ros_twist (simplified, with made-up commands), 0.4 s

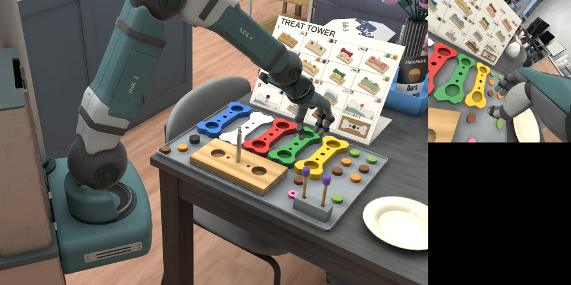R 598 103 149, -1 0 -100, 99 16 -1, 37, tips 15 22 124, 24 74 125, 6 75 125. Base. Camera -29 -864 834, 30 79 -54, 94 -35 2

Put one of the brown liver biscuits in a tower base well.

twist: {linear: {x: 0.144, y: -0.011, z: -0.151}, angular: {x: 0.02, y: 0.00, z: -0.06}}
gripper: {position: 0.038}
thumb: {thumb_x: 0.000, thumb_y: 0.000, thumb_z: 0.000}
index: {index_x: 0.000, index_y: -0.003, index_z: 0.000}
middle: {middle_x: 0.000, middle_y: -0.003, middle_z: 0.000}
cmd_vel: {linear: {x: 0.000, y: 0.000}, angular: {z: 0.000}}
